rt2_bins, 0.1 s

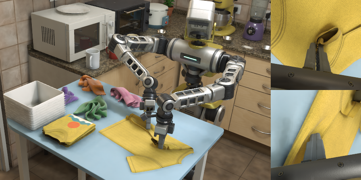R 498 13 19, 48 33 -82, 67 46 58, 0. L 593 141 28, 0 0 -100, -96 -28 0, 4. Base. Camera 1672 706 906, -74 -49 -46, -58 81 6

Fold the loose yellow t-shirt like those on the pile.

0 128 128 128 128 128 128 254 129 129 128 128 128 138 247 128 128 128
